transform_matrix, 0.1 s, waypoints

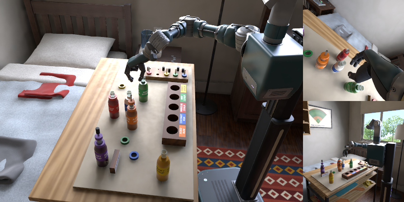R 564 -191 231, 0 0 -100, 98 -19 0, 23, tips 15 28 124, 24 66 125, 6 66 125, -10 40 66, -21 39 60. Base. Camera 630 845 934, -11 -77 -63, -99 13 2
matrix: 0.190 0.982 0.001 0.564 0.982 -0.190 -0.003 -0.191 -0.003 0.002 -1.000 0.231; gripper: 0.023; thumb: 0.015 0.028 0.124; index: 0.024 0.066 0.125; middle: 0.006 0.066 0.125; ring: -0.010 0.040 0.066; little: -0.021 0.039 0.060
base: 0.000 0.000 0.000

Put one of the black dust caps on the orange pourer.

matrix: 0.194 0.981 0.006 0.536 0.981 -0.194 0.003 -0.286 0.005 0.006 -1.000 0.207; index: 0.023 0.066 0.125; little: -0.022 0.039 0.059
